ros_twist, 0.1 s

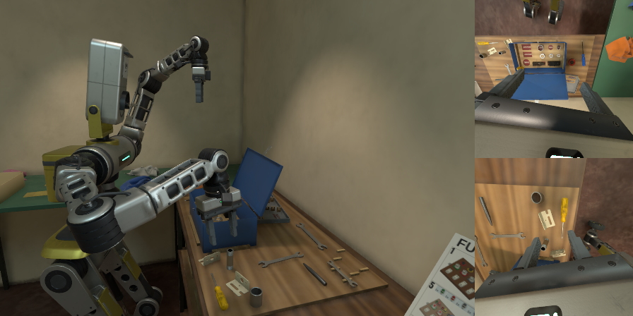R 454 -291 186, 13 0 -99, -86 -49 -11, 54. L 360 182 536, 0 0 -100, 0 100 0, 110. Base. Camera 445 -959 549, 6 97 -22, 100 -6 2

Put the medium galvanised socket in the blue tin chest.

right_twist: {linear: {x: 0.154, y: -0.083, z: -0.122}, angular: {x: -0.05, y: 0.22, z: -0.06}}
right_gripper: {position: 0.054}
left_twist: {linear: {x: 0.000, y: 0.000, z: 0.000}, angular: {x: 0.00, y: 0.00, z: 0.00}}
left_gripper: {position: 0.110}
cmd_vel: {linear: {x: 0.000, y: 0.000}, angular: {z: 0.00}}
